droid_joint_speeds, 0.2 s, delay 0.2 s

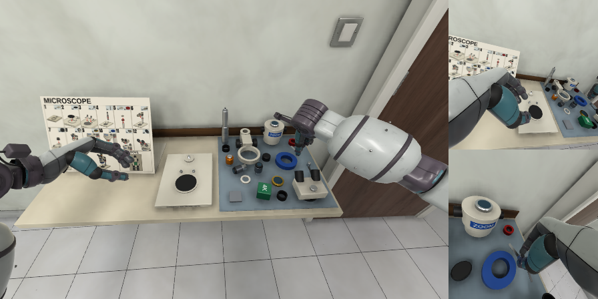R joints 82 50 -58 101 30 -94 85, 793 -347 817, 0 -1 -100, 71 -71 1, 1, tips 21 41 153, 25 70 155, 9 56 79. L joints 33 34 15 133 61 -81 48, 594 253 960, 11 -70 -70, -99 -15 0, 32, tips 21 -32 153, 33 -84 155, 9 -84 154. Torso joints 395. Base. Head -3 43. Camera 232 -4 1351, 73 -4 -68, -5 -100 0

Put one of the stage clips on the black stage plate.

[0.05, 0.00, -0.01, 0.14, 0.17, 0.25, -0.52, 1.00, 0.005, 0.000, -0.001, 0.000, 0.000, 0.000, 0.000, 0.000, 0.000, 0.00, 0.00, 0.00, 0.00, 0.00, 0.00, 0.00, 0.73, 0.000, 0.000, 0.000, 0.000, 0.000, 0.000, 0.000, 0.000, 0.000, 0.000, 0.000, 0.000, 0.00, 0.00, 0.00]
